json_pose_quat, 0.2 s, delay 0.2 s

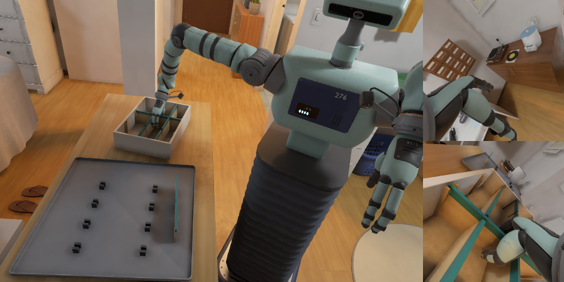R 21 -648 34, -1 -4 -100, 99 15 -2, 23, tips 13 21 104, 17 55 105, 4 58 104. L 497 117 443, 0 0 -100, -100 0 0, 81, tips 13 10 103, 18 -89 104, 3 -90 105. Base. Camera 892 -13 749, -75 -30 -59, -45 88 12
{"right": {"position": [0.021, -0.648, 0.034], "rotation": [0.008, 0.652, 0.758, -0.019], "gripper": 0.023, "thumb": [0.013, 0.021, 0.104], "index": [0.017, 0.055, 0.105], "middle": [0.004, 0.058, 0.104]}, "left": {"position": [0.497, 0.117, 0.443], "rotation": [0.000, -0.707, 0.707, 0.000], "gripper": 0.081, "thumb": [0.013, 0.010, 0.103], "index": [0.018, -0.089, 0.104], "middle": [0.003, -0.090, 0.105]}, "base": [0.000, 0.000, 0.000]}

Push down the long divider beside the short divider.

{"right": {"position": [0.025, -0.647, 0.100], "rotation": [0.006, 0.645, 0.764, -0.018], "gripper": 0.022, "thumb": [0.013, 0.022, 0.104], "index": [0.018, 0.056, 0.105], "middle": [0.003, 0.060, 0.105]}}
